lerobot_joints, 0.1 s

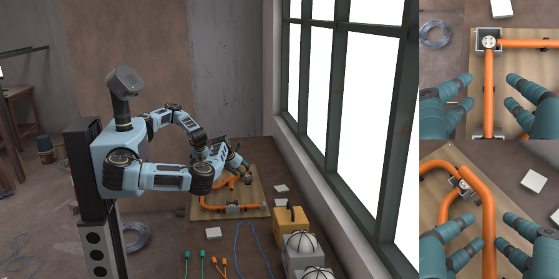R joints 77 -3 -85 77 -124 63 -55, 509 194 125, 39 43 -82, 74 -67 0, 34, tips 19 -26 131, 19 25 131, -19 14 129, -19 -14 129. L joints 85 72 -97 139 -113 112 66, 324 336 117, 1 52 -85, 100 -1 0, 42, tips 19 29 131, 19 -29 131, -19 -28 131, -19 29 131. Torso joints 690. Base. Camera 391 -1237 832, -1 94 -35, 100 -1 -6
{"right_j1.pos": 77.0, "right_j2.pos": -2.8, "right_j3.pos": -84.8, "right_j4.pos": 77.0, "right_j5.pos": -123.5, "right_j6.pos": 62.9, "right_j7.pos": -54.5, "right_grip.pos": 31, "right_thumb_x.pos": 18.6, "right_thumb_y.pos": -25.5, "right_thumb_z.pos": 131.3, "right_index_x.pos": 18.6, "right_index_y.pos": 25.1, "right_index_z.pos": 131.1, "right_middle_x.pos": -18.6, "right_middle_y.pos": 14.3, "right_middle_z.pos": 129.1, "right_ring_x.pos": -18.6, "right_ring_y.pos": -14.4, "right_ring_z.pos": 128.8, "left_j1.pos": 85.1, "left_j2.pos": 72.1, "left_j3.pos": -97.0, "left_j4.pos": 139.3, "left_j5.pos": -112.7, "left_j6.pos": 112.4, "left_j7.pos": 65.6, "left_grip.pos": 38, "left_thumb_x.pos": 18.6, "left_thumb_y.pos": 29.2, "left_thumb_z.pos": 131.2, "left_index_x.pos": 18.6, "left_index_y.pos": -29.0, "left_index_z.pos": 131.3, "left_middle_x.pos": -18.6, "left_middle_y.pos": -28.1, "left_middle_z.pos": 130.5, "left_ring_x.pos": -18.6, "left_ring_y.pos": 28.8, "left_ring_z.pos": 131.0, "t1.pos": 689.8, "forward.pos": 0.0, "left.pos": 0.0, "turn_left.pos": 0.0}

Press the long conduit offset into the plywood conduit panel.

{"right_j1.pos": 73.6, "right_j2.pos": -2.7, "right_j3.pos": -87.7, "right_j4.pos": 75.5, "right_j5.pos": -126.7, "right_j6.pos": 58.8, "right_j7.pos": -53.9, "right_grip.pos": 31, "right_thumb_x.pos": 18.6, "right_thumb_y.pos": -25.6, "right_thumb_z.pos": 131.5, "right_index_x.pos": 18.6, "right_index_y.pos": 25.5, "right_index_z.pos": 131.2, "right_middle_x.pos": -18.6, "right_middle_y.pos": 0.9, "right_middle_z.pos": 123.4, "right_ring_x.pos": -18.6, "right_ring_y.pos": -1.2, "right_ring_z.pos": 123.1, "left_j1.pos": 85.1, "left_j2.pos": 72.2, "left_j3.pos": -97.0, "left_j4.pos": 139.3, "left_j5.pos": -112.7, "left_j6.pos": 112.4, "left_j7.pos": 65.6, "left_grip.pos": 38, "left_thumb_x.pos": 18.6, "left_thumb_y.pos": 29.3, "left_thumb_z.pos": 131.2, "left_index_x.pos": 18.6, "left_index_y.pos": -29.2, "left_index_z.pos": 131.3, "left_middle_x.pos": -18.6, "left_middle_y.pos": -28.5, "left_middle_z.pos": 130.6, "left_ring_x.pos": -18.6, "left_ring_y.pos": 28.6, "left_ring_z.pos": 131.1, "t1.pos": 689.8, "forward.pos": 0.0, "left.pos": -0.1, "turn_left.pos": 0.0}
